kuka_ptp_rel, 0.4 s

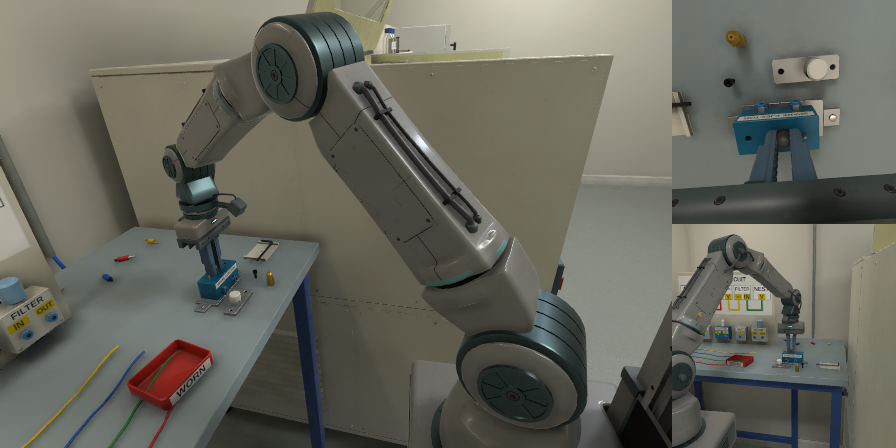R joints 20 36 -8 86 6 58 -27, 576 -243 61, 1 0 -100, 5 100 0, 12. Torso joints 501. Base. Camera 184 312 453, 20 -87 -44, -98 -20 -5

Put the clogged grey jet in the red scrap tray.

PTP_REL {A1 -0.26, A2 -1.66, A3 -0.15, A4 -1.27, A5 -0.32, A6 2.91, A7 0.42}
GRIP(0.0)
